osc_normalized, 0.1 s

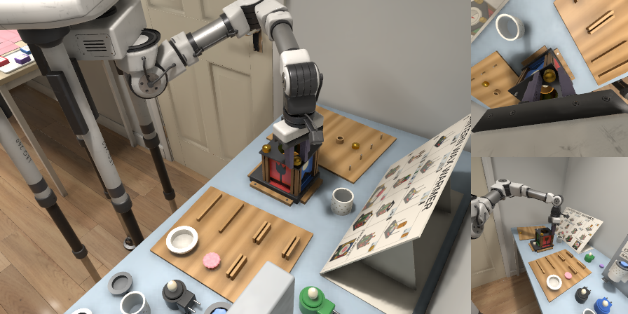R 662 -192 144, -1 1 -100, -78 -62 0, 33. Base. Camera 648 -860 754, -15 73 -66, 99 13 -8

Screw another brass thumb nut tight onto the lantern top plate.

[-0.001, -0.001, -0.005, 0.008, 0.000, 0.314, 0.40, 0.000, 0.000, 0.000]
